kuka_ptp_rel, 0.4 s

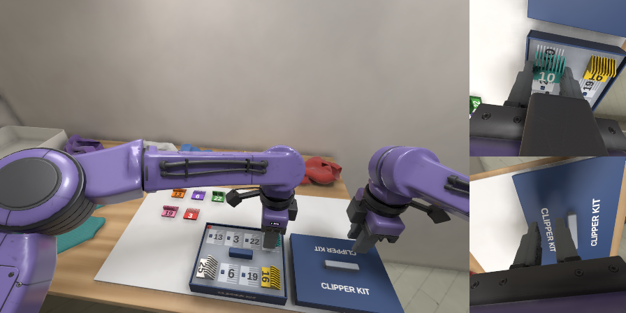R joints 126 80 70 128 -33 -123 12, 380 -300 92, 0 0 -100, -98 20 0, 23. L joints 119 -1 74 84 -31 -94 5, 420 -108 76, -1 0 -100, -98 20 0, 40. Torso joints 549. Base. Camera 137 -6 520, 80 -5 -59, -6 -100 0

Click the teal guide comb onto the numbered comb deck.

L: PTP_REL {A1 -0.45, A2 -0.14, A3 -0.54, A4 0.68, A5 -1.51, A6 1.41, A7 -0.05}
L: GRIP(29.7)
